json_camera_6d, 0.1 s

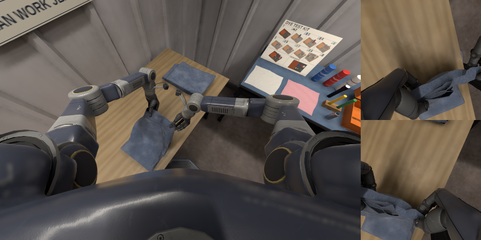R -45 32 708, -71 62 34, 37 -8 92, 6, tips 15 33 126, 22 53 126, 4 54 127, -13 48 122, -28 49 110. L -174 -30 744, -21 98 6, -23 1 -97, 12, tips 15 -27 124, 22 -55 127, 4 -53 126, -13 -48 122, -28 -88 109. Base. Head 0 66. Camera 1660, 0 -41 -91
{"right": {"position": [-0.045, 0.032, 0.708], "rotation": [-0.598, -0.781, 0.177, 0.375, -0.077, 0.924], "gripper": 0.006, "thumb": [0.015, 0.033, 0.126], "index": [0.022, 0.053, 0.126], "middle": [0.004, 0.054, 0.127], "ring": [-0.013, 0.048, 0.122], "little": [-0.028, 0.049, 0.110]}, "left": {"position": [-0.174, -0.030, 0.744], "rotation": [0.952, 0.216, -0.218, -0.225, 0.008, -0.974], "gripper": 0.012, "thumb": [0.015, -0.027, 0.124], "index": [0.022, -0.055, 0.127], "middle": [0.004, -0.053, 0.126], "ring": [-0.013, -0.048, 0.122], "little": [-0.028, -0.088, 0.109]}, "base": [0.000, 0.000, 0.000], "head": [0.001, 1.150]}

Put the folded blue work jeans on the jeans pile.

{"right": {"position": [-0.046, 0.030, 0.701], "rotation": [-0.599, -0.780, 0.181, 0.375, -0.074, 0.924], "gripper": 0.000, "thumb": [0.017, 0.058, 0.117], "index": [0.020, 0.039, 0.121], "middle": [0.004, 0.045, 0.122], "ring": [-0.013, 0.047, 0.122], "little": [-0.028, 0.050, 0.110]}, "left": {"position": [-0.174, -0.034, 0.736], "rotation": [0.952, 0.216, -0.217, -0.224, 0.006, -0.975], "gripper": 0.000, "thumb": [0.016, -0.045, 0.119], "index": [0.020, -0.042, 0.122], "middle": [0.004, -0.047, 0.122], "ring": [-0.012, -0.048, 0.122], "little": [-0.027, -0.088, 0.109]}, "base": [0.000, 0.000, 0.000], "head": [0.001, 1.149]}
